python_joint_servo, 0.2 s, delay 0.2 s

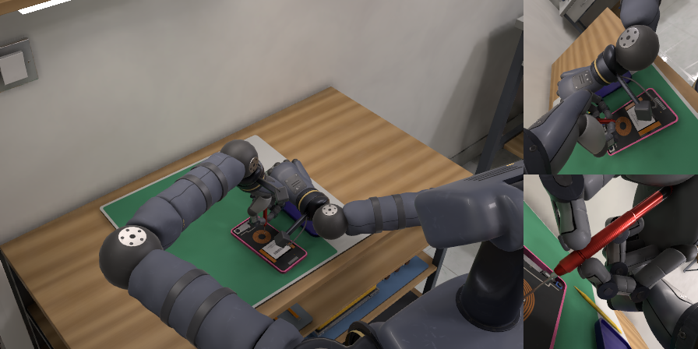R joints 68 18 -91 89 -21 -64 82, 688 13 835, 77 -5 -64, 62 31 73, 0, tips 35 65 102, 21 42 64, 5 40 64, -10 38 59, -22 38 55. L joints 96 34 -100 91 99 -58 -13, 561 87 845, -4 18 -98, -38 90 18, 0, tips 18 -36 107, 19 -56 108, 6 -45 63, -11 -43 56, -22 -42 51. Torso joints 560. Base. Camera -283 470 1796, 69 -31 -66, -39 -92 2
right.servo_j([1.183, 0.319, -1.590, 1.551, -0.359, -1.109, 1.428])
right.gripper.move(0.000)
right.move_thumb(0.035, 0.065, 0.102)
right.move_index(0.021, 0.042, 0.064)
right.move_middle(0.005, 0.040, 0.064)
right.move_ring(-0.010, 0.038, 0.059)
right.move_little(-0.022, 0.038, 0.055)
left.servo_j([1.678, 0.601, -1.739, 1.586, 1.726, -1.005, -0.235])
left.gripper.move(0.000)
left.move_thumb(0.018, -0.036, 0.107)
left.move_index(0.019, -0.056, 0.108)
left.move_middle(0.006, -0.045, 0.063)
left.move_ring(-0.011, -0.043, 0.056)
left.move_little(-0.022, -0.042, 0.051)
torso.move(0.560)
base.move(0.000, 0.000, 0.000)

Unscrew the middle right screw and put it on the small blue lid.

right.servo_j([1.184, 0.318, -1.590, 1.550, -0.358, -1.108, 1.428])
right.move_thumb(0.034, 0.065, 0.102)
right.move_index(0.021, 0.042, 0.065)
right.move_little(-0.022, 0.037, 0.055)
left.servo_j([1.717, 0.606, -1.792, 1.660, 1.562, -0.978, 0.183])
left.move_thumb(0.018, -0.044, 0.103)
left.move_index(0.020, -0.051, 0.105)
left.move_ring(-0.011, -0.043, 0.055)
left.move_little(-0.021, -0.042, 0.051)
